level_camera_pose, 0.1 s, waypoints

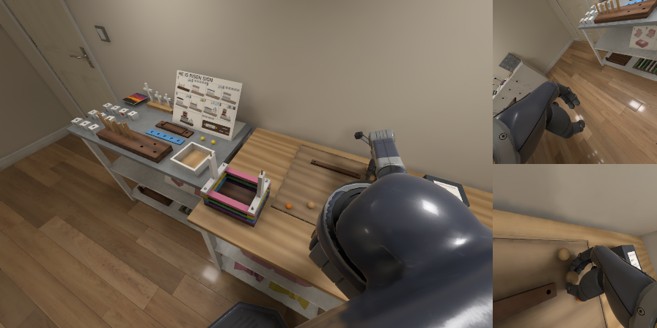R 556 627 526, -8 98 -17, 93 14 35, 23, tips 15 27 124, 24 64 126, 6 65 125, -10 40 65, -21 40 58. L -538 400 -20, 0 100 0, 70 0 -72, 32, tips 15 -23 124, 23 -70 125, 7 -70 125, -10 -40 66, -22 -39 59. Base. Head -34 46. Camera 652, 0 72 69, 100 0 0
R639657382492598483593514535023t500500500i500500500m500500500r500500500l500500500 L365600245500600500570500428032t500500500i500500500m500500500r500500500l500500500 B500500500 E500500

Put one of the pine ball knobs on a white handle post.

R639655382492598483592514535007t502518495i498491497m500492497r500500497l501500498 Lt500501500r500499499l501500499 E503499
